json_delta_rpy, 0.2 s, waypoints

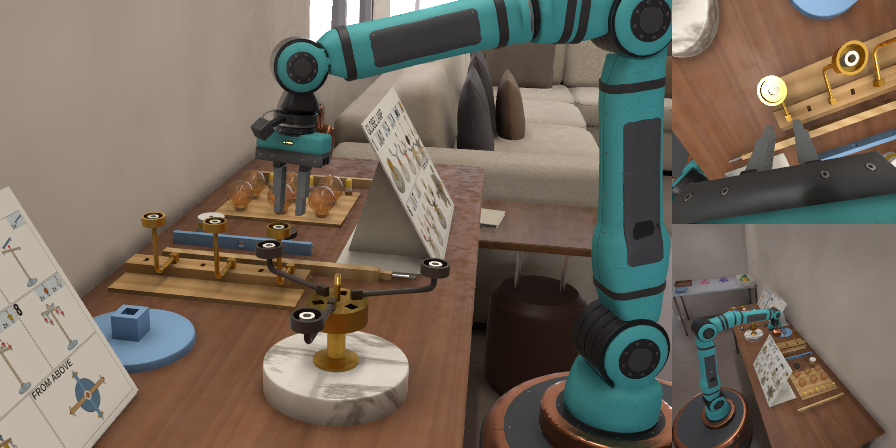R 556 383 153, 2 8 -100, 99 12 3, 26. Base. Camera -48 1437 537, 42 -85 -32, -89 -45 2

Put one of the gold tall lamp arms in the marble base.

{"arm": {"position": {"x": 9.2, "y": -12.9, "z": -53.6}, "rotation": {"roll": -6.1, "pitch": 1.3, "yaw": 7.9}}, "base": {"forward": 0.2, "left": 0.0, "turn_left": 0.0}}
